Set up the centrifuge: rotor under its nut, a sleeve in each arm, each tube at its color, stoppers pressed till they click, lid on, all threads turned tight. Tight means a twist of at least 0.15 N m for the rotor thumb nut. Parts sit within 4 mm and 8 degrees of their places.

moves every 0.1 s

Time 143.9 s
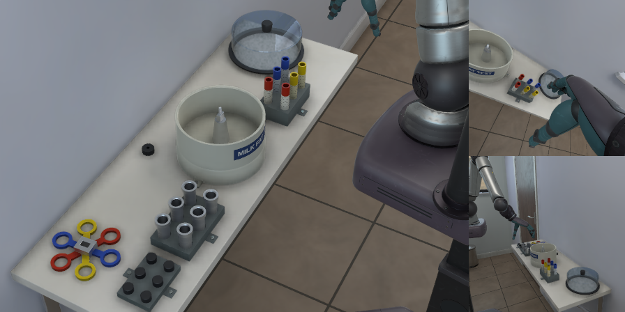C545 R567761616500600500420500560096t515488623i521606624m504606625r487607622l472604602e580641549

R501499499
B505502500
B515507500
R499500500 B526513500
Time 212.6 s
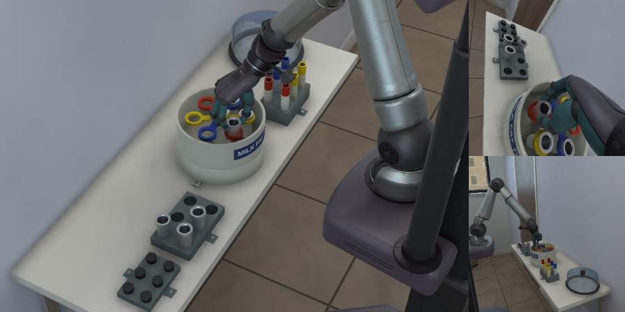C545 R498806579498600499409498459028t515525624i524567625m506568625r490543556l478542551e554685551

hold
hold
R501502500
hold
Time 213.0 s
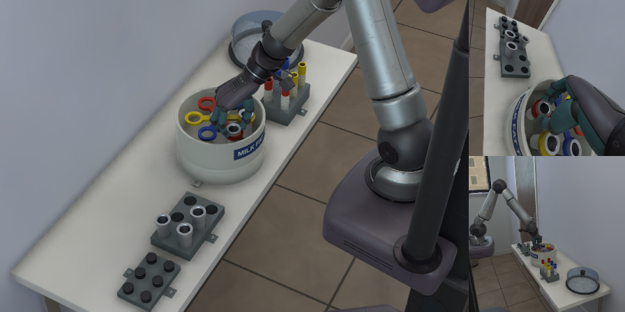C545 R498809579498600500409498459028t515525624i524567625m506568625r490543556l478542551e553687553

hold
Rt501512497i499494498m500494498
Rt501514497i499493498m500493498
Rt501516496m500492498
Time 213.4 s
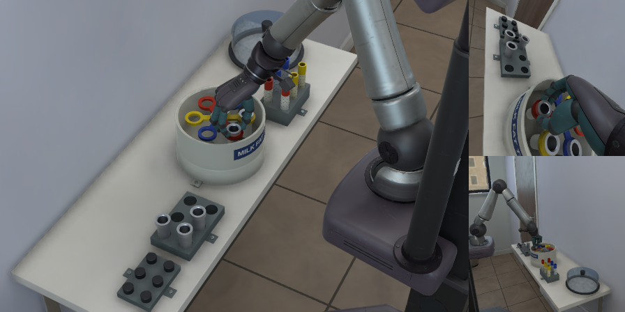C545 R498810579498600500409498459028t515525624i524567625m506567625r490543556l478542551e553687554

Rt501517496i499493498
hold
hold
hold
hold
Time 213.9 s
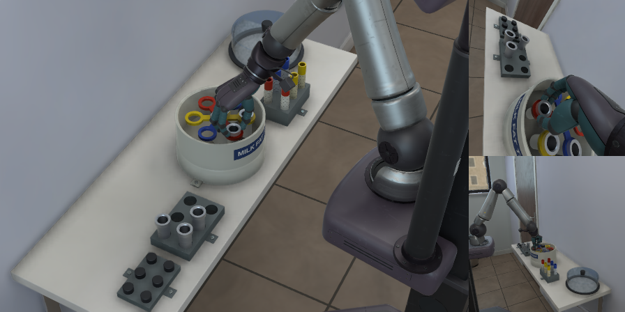C545 R498810579498600500409498459027t515525624i524567625m506567625r490543556l478542551e553687554

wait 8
R501499499t502515497
R501497500t501507499i500497499m500497499
R501491500t500499500i500501500m500501500
R501483498t500498500i500503500m500503500
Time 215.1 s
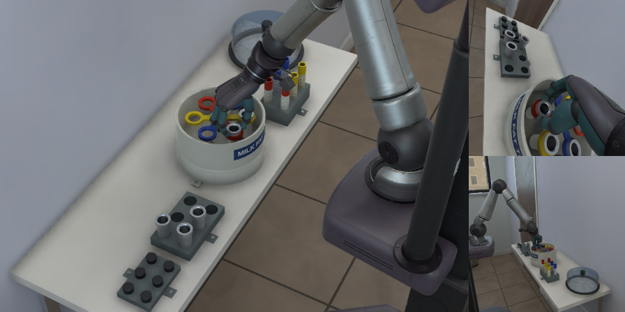C545 R498809580498600500409498460029t515524624i524568625m507568625r490543556l478542551e553686553

R498475491t500496500i500504500m500504500
R494473480500499500500t500494500i500506500m500507500r500499502l500499502
R487480464t500496500m500505500r500498506l501497503
R482490450r500499504l501498505
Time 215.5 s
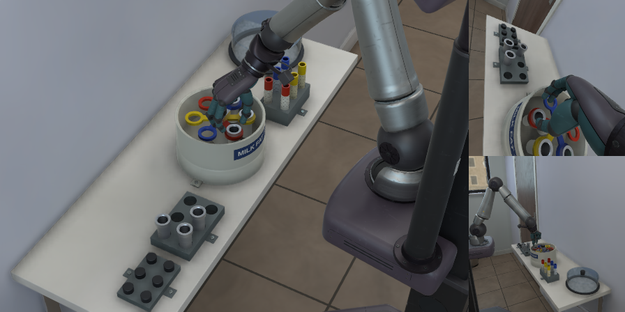C545 R496802575498600500409498459041t515518624i524574625m507575625r490542558l478540553e556682546

R478502439500498499500r500497504l500499503
R477510435i500501500r500498504l500500502e496497486
R477515434500498499500l500500502
R477518435
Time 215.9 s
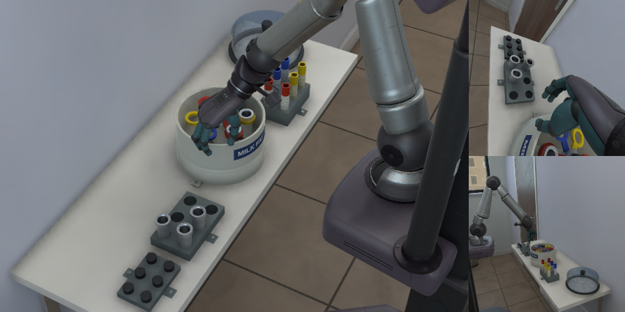C545 R489803556499600500410499457042t515518624i524575625m507575625r490540564l478539557e555681541

R478520435500498500500r500500502l501500502
R479522437
R481523444500498500500r500501501l500500502
R485523454r500501501
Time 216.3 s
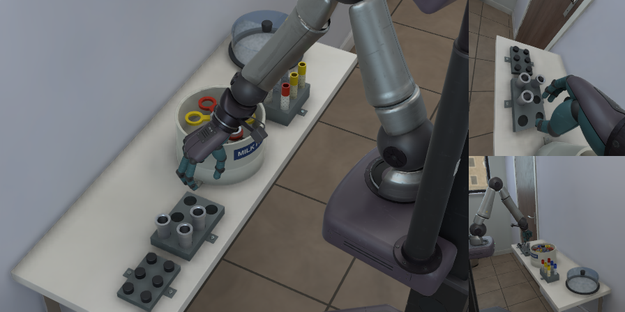C545 R481810536500600500410500456043t515518624i524575625m507575625r490540566l479539559e549683540

R490520468l500500501
R495516481
R499510491500500500500
hold
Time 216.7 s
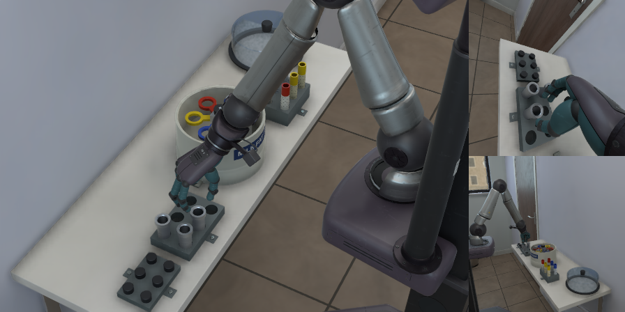C545 R478816528500600500411500455043t515518624i524575625m507575625r490540566l479539560e543687542

R501502499
hold
hold
hold
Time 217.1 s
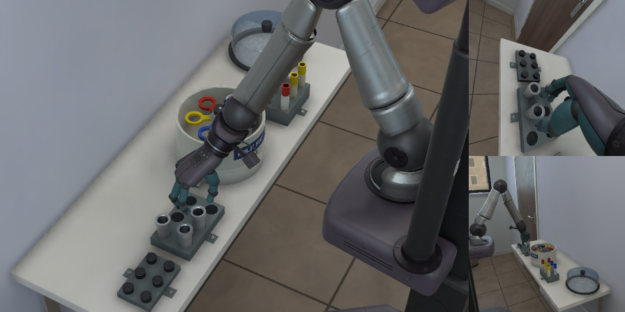C545 R478817528500600500411500455043t515518624i524575625m507575625r490540566l479539560e542687542

R501503500
R501508500
R501513500
R501517501
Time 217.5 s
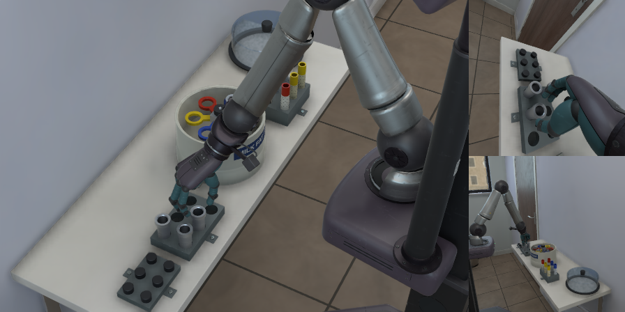C545 R478819528500600500411500455043t515518624i524575625m507575625r490540566l479539560e541688543

R501515501
R501512500t500505500i499496500m500495500
R501508500
R501506500t500505500i500496500m500495500
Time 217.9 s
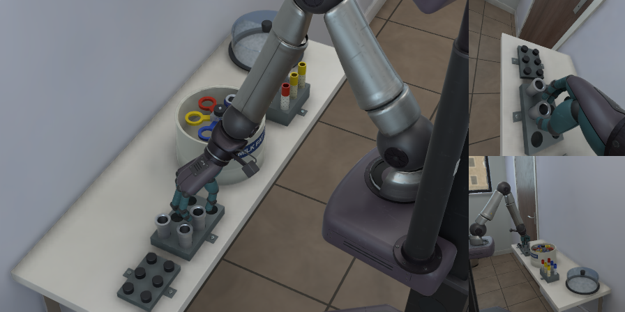C545 R478823528500600500411500455035t515522624i523572625m506571625r490540566l479539560e537691545

Rt500504500i500496500m500495500
Rt500504500i500496500m500495500
Rt500499500i500496500m500499500
Ri500496501
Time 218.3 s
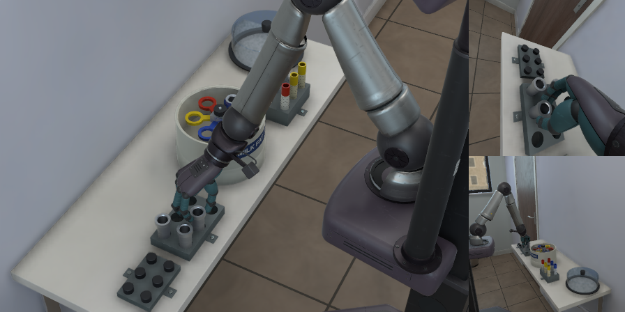C545 R478824528500600500411500455031t515522625i524568625m507568626r490540566l479539560e536692545

Rt500507499i500499500m500496499r500500499l500500499
Rt501515497i499497499m500493498r500500497l501500497
Rt501515497
Rt501514497i499495499m499493498r500500497l501501497
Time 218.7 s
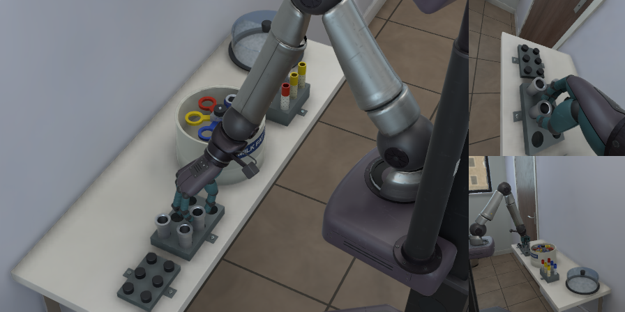C545 R478824528500600500411500455028t515525624i523568625m507568626r490540564l479539557e536692545

R501495500m499492498r500500497l501501497
R501487500r500500497
R501471501t501514497i500494498m500492497r500500497l500500498
R501453503r500500497l500500498
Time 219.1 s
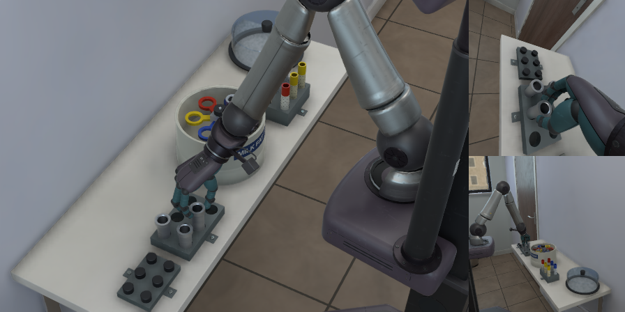C545 R478819528500600500411500455028t515525625i524567625m506567626r490540560l479540554e539690544

R502440510t501515496m500492497l500500498
R502434520r500501498l500501498
R504437533
R504443545t501516496i499494499r499501498
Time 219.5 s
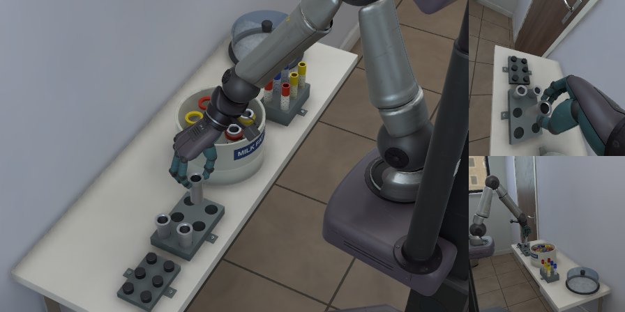C545 R478800534499600500411499455028t515525624i524568625m506567626r491541557l479541552e553680535

R505453557t501517496i499493499m500491497r499501499l500501499
R505462565t501518495i499492498m500490496
R505471570r500501499
R505477572r500501499
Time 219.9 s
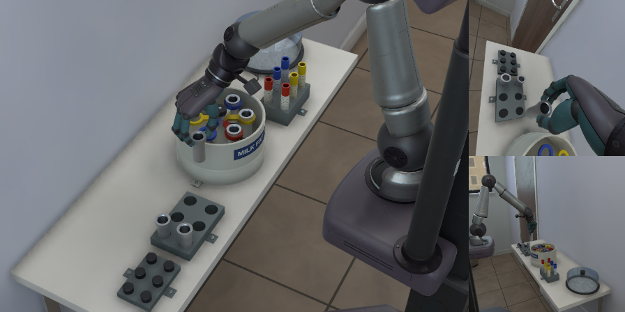C545 R479788554500600500411500455027t515525624i524567625m507567625r490542556l478542551e558678533

R505482574
R504483575
R505485575500501500500e489512530
R505487575
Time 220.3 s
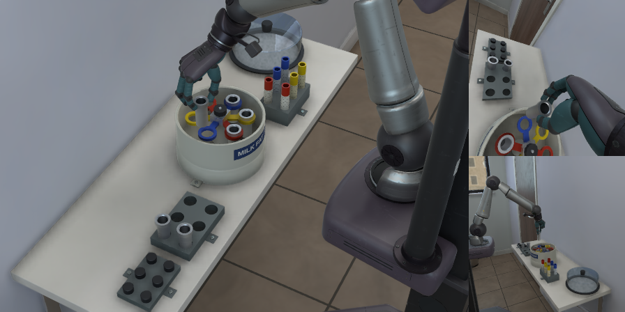C545 R480783577500600500410500456027t515525624i524567625m507567625r490542556l478542551e555681541

R505493574
R505502574
R504513566
R503525552
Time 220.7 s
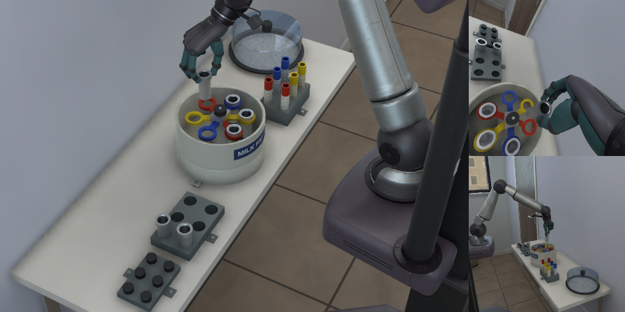C545 R481784599500600499410500456027t515525624i524567625m507567625r490542556l478542551e550687552

R502530534
R502528518
R501520508
hold
